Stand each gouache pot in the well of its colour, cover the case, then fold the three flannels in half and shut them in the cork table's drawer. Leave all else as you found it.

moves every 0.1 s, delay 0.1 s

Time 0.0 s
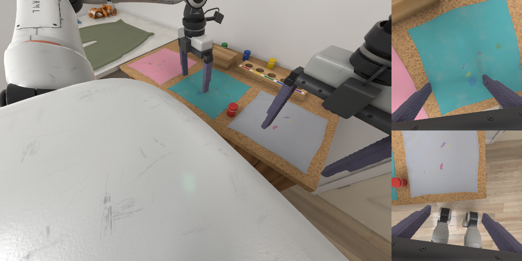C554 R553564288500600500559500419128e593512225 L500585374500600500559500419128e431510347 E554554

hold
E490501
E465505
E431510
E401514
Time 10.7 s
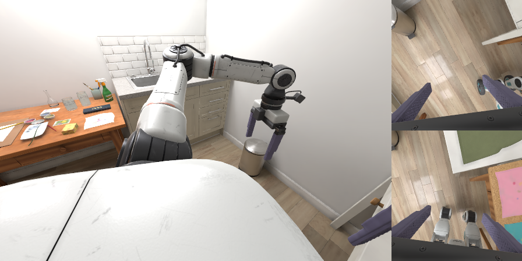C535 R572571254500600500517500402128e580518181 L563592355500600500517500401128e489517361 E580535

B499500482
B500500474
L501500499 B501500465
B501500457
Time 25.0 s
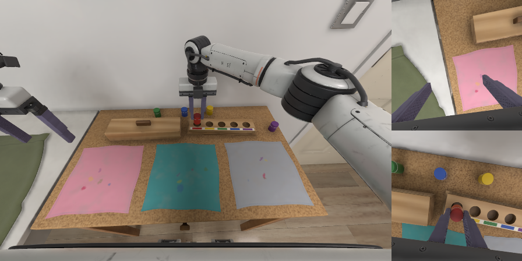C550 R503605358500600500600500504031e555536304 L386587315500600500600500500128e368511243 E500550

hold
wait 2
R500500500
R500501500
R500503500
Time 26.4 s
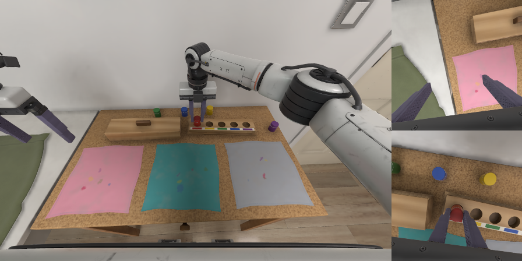C550 R503609358500600500600500504031e555538304 L386587315500600500600500500128e368511243 E500550

R500506501
R500505501
R500505500
R500505500
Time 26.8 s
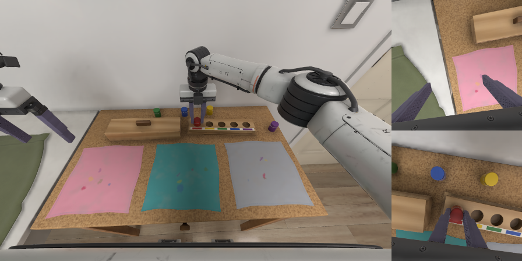C550 R503612358500600500600500504031e554539303 L386587315500600500600500500128e368511243 E500550

R500505500
R500500500
hold
hold
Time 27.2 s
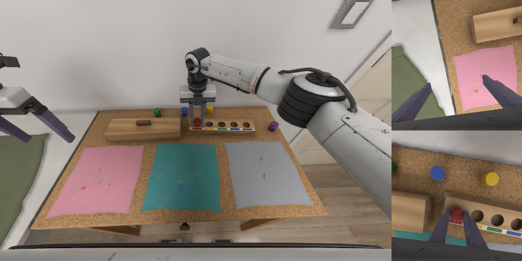C550 R503612358500600500600500504031e554539303 L386587315500600500600500500128e368511243 E500550

hold
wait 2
R500500500499500500513
hold
hold
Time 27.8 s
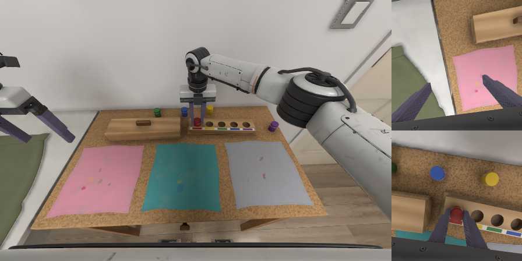C550 R503612358500600500600500504037e554540303 L386587315500600500600500500128e368511243 E500550

hold
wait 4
R500497500
R500492500
R500486500
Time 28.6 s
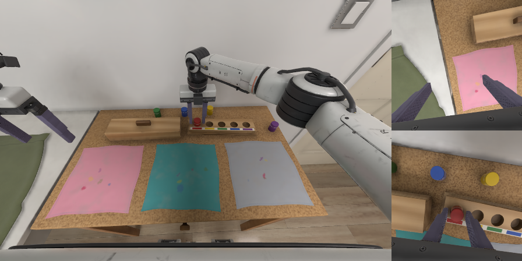C550 R503611358500600500600500504044e554539303 L386587315500600500600500500128e368511243 E500550

R500482500501500501500
R502485502502500501500
R506491507504500500504
R512495516508500500500
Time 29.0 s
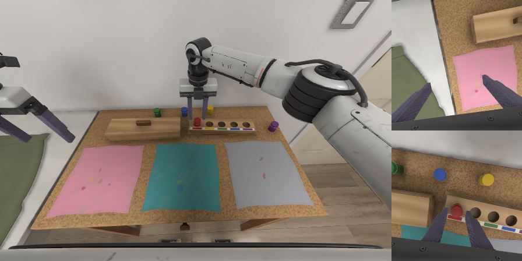C550 R503605359499600502600500504044e557536304 L386587315500600500600500500128e368511243 E500550

R518497525512500501506
R522498531515500501500
R523499532515500501500
R519502530513500501500
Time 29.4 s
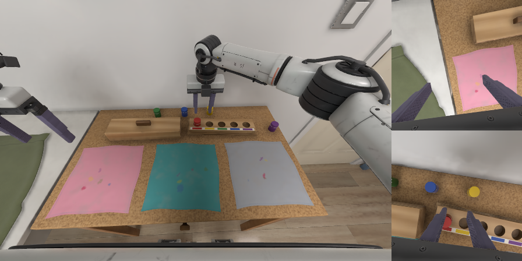C550 R512603370499598521600500505050e568535304 L386587315500600500600500500128e368511243 E500550

R515505526510500500500
R511508520508500500500
R509509516506500501500
R506507511504500501500
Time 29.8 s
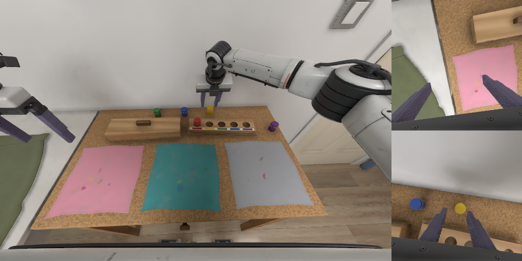C550 R518606381498594535600500505050e572537303 L386587315500600500600500500128e368511243 E500550

R503504507502500500500
R501502503
hold
hold
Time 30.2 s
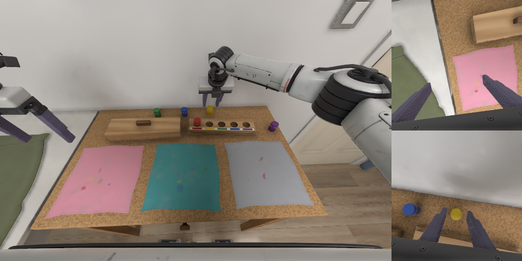C550 R519607383498593537600500505050e572538303 L386587315500600500600500500128e368511243 E500550

R500503499501500500500
R500508500501500500497
R500515500
R500518500
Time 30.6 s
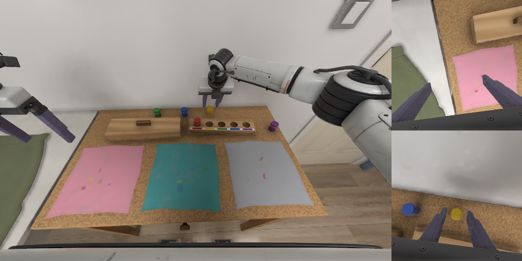C550 R519610383498592538600501505050e572540303 L386587315500600500600500500128e368511243 E500550

R500515500
R500510500
R500505500500500499500
hold
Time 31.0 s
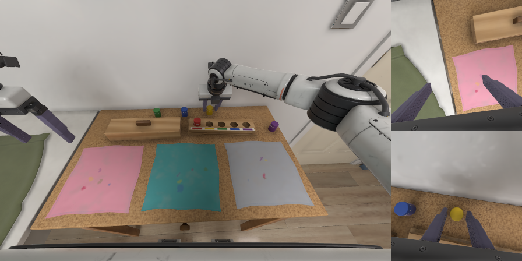C550 R519616383498593538600500505047e571542303 L386587315500600500600500500128e368511243 E500550

R499499500500500500500
R500499500
hold
R500500500
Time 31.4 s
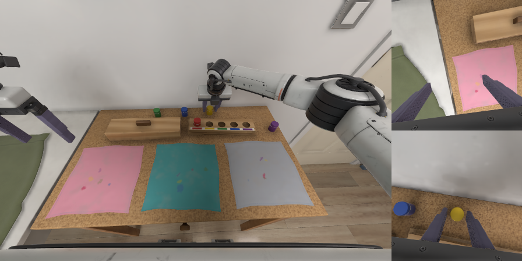C550 R519616383498593538600500505047e571542303 L386587315500600500600500500128e368511243 E500550

hold
hold
R500500500500500500497
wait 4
R500500500500500500497
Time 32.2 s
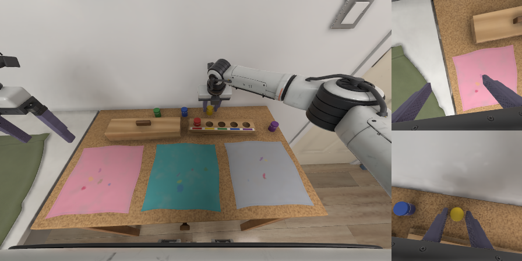C550 R519616383498593538600500505044e571542303 L386587315500600500600500500128e368511243 E500550

hold
R500500500500500500497
hold
R500500500500500500497
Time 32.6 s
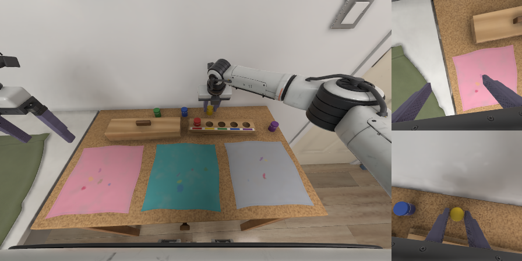C550 R519616383498593538600500505038e571542303 L386587315500600500600500500128e368511243 E500550

hold
R500500500500500500497
hold
R500500500500500500497
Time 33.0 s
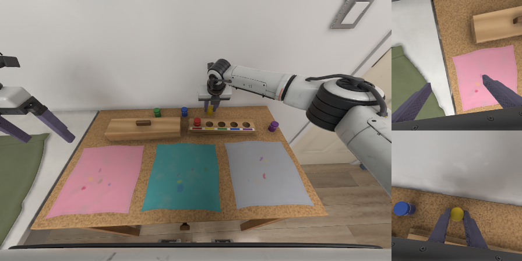C550 R519616383498593538600500505031e571542303 L386587315500600500600500500128e368511243 E500550

hold
R500500500500500500497
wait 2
R500496500
R500491500
R500484500
R500479499
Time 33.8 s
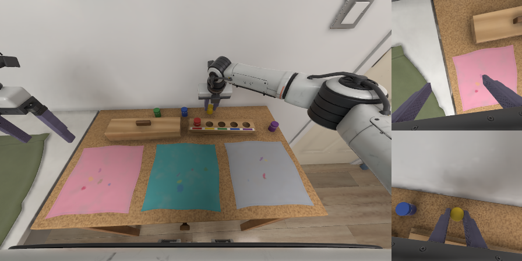C550 R519612383498593538600500505031e571540303 L386587315500600500600500500128e368511243 E500550

R500480497499500500500
R500484491
R498490477
R496494465
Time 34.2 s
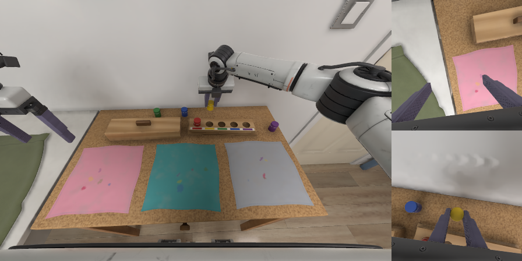C550 R519605378498593537600500505031e576536302 L386587315500600500600500500128e368511243 E500550

R496498462
R497501465
R498504471
R499505477
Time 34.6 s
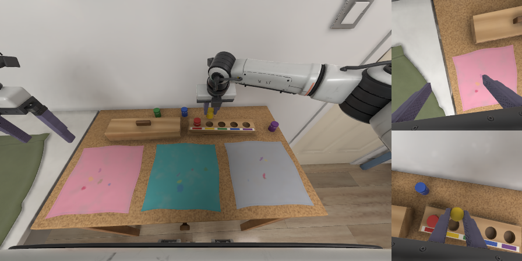C550 R517605363498593538600500505031e583535301 L386587315500600500600500500128e368511243 E500550

R499504485
R499503492
R499502496
hold
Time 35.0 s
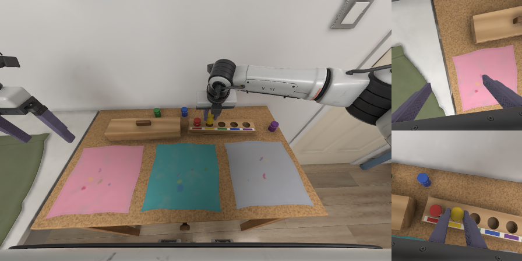C550 R517606359498593537600500505031e585535300 L386587315500600500600500500128e368511243 E500550

hold
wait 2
R500501500
R500503499
R500504499
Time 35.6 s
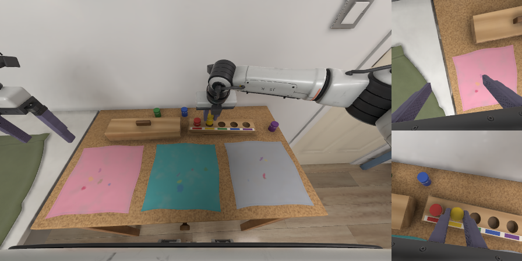C550 R517607358498593537600500505031e585535300 L386587315500600500600500500128e368511243 E500550

R500505499
R500505500
R500505500
R500506500
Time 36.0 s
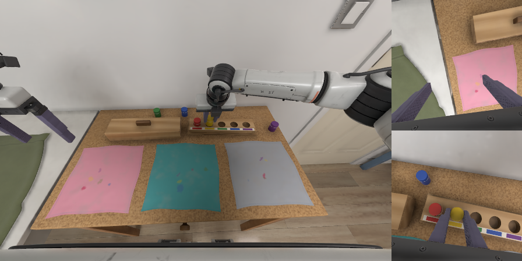C550 R517609358498593537600500505031e585536300 L386587315500600500600500500128e368511243 E500550

R500506500
R500505500
R500505500
R500505500
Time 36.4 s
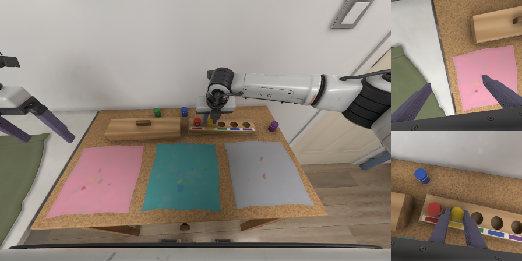C550 R517612358498593537600500505031e585538300 L386587315500600500600500500128e368511243 E500550

R500505500
R500504499
R500503499
hold
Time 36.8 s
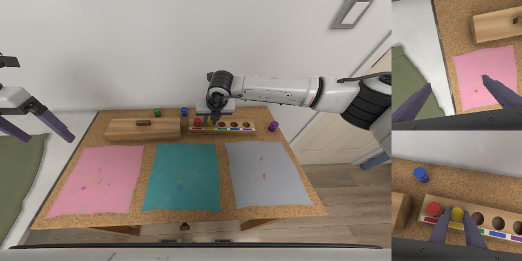C550 R517613358498593538600500505031e585538300 L386587315500600500600500500128e368511243 E500550

R500503500500500500500
hold
R500500500
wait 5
R500500500500500500511
hold
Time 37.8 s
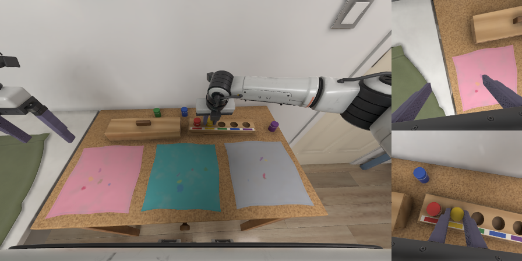C550 R517613358498593538600500505031e585538300 L386587315500600500600500500128e368511243 E500550

hold
hold
hold
hold
R500496500
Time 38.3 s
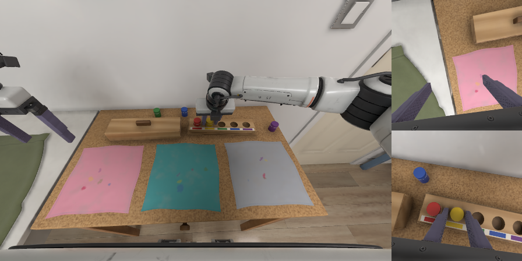C550 R517613358498593538600500505042e585538300 L386587315500600500600500500128e368511243 E500550

R500491500
R500484500
R499480500
R495483504500499501500
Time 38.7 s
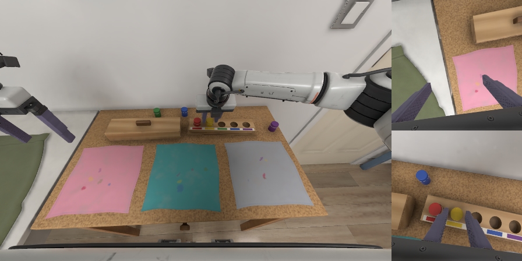C550 R517607358498593538600500505042e585535300 L386587315500600500600500500128e368511243 E500550

R488489508500497501506
R478493516502494500500
R468495524503492500508
R463497527503492500500
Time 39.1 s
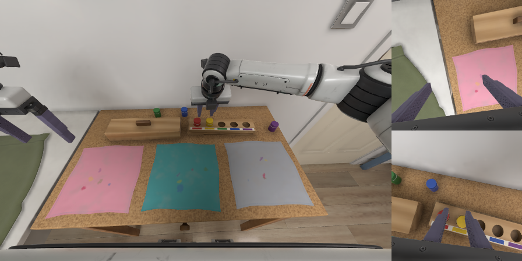C550 R508603365495592539599500513042e577534302 L386586315500600500600500500128e368511243 E500550

R463499527503492501500
R467502525503492501500
R472506522504493501500
R477510518503495501500
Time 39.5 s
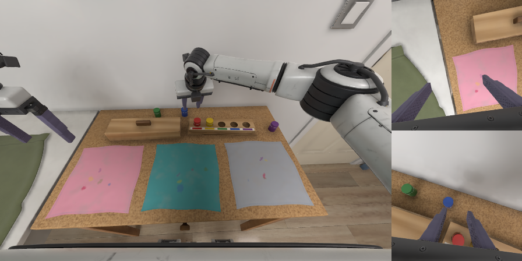C550 R493604376489590542597501524050e561536304 L386587315500600500600500500128e368511243 E500550

R482511515502496500500
R488508510502497500500
R493505505
R497502503
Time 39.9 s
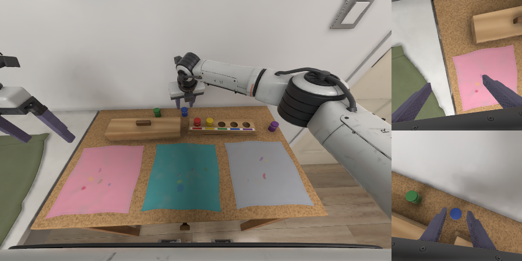C550 R487607380487589543596500528050e553539303 L386587315500600500600500500128e368511243 E500550

hold
hold
R501500500
R501501500
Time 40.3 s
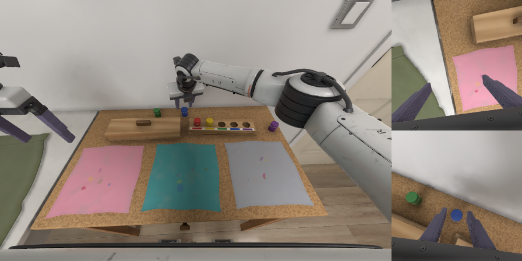C550 R487607381487589543596500528050e553539303 L386587315500600500600500500128e368511243 E500550

R500504500
R500508500500499500497
R500514500
R501518501501500500500
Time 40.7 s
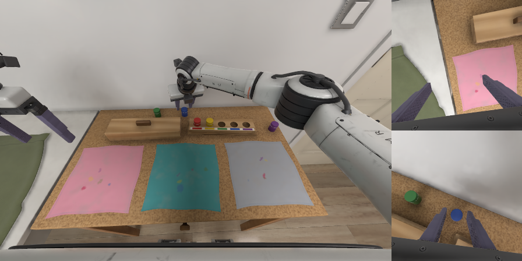C550 R487611381487589543596500529050e553541303 L386587315500600500600500500128e368511243 E500550

R500516500
R500510500
R500505500
hold
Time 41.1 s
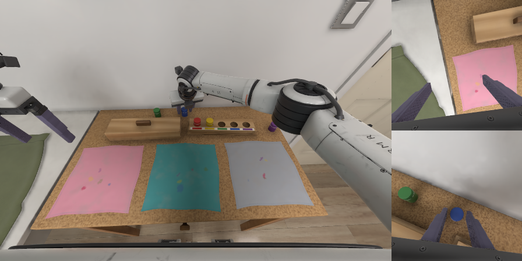C550 R487616381487589544596500529047e552544303 L386587315500600500600500500128e368511243 E500550

hold
hold
hold
hold
R500500500500500500497
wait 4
R500500500500500500497
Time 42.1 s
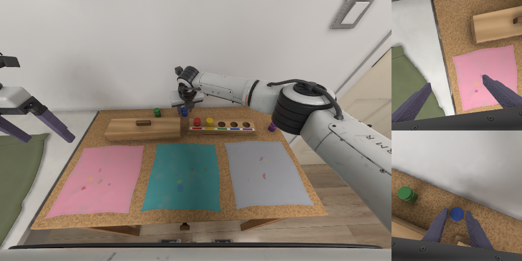C550 R487616381487589544596500529044e552544303 L386587315500600500600500500128e368511243 E500550

hold
R500500500500500500497
hold
R500500500500500500497
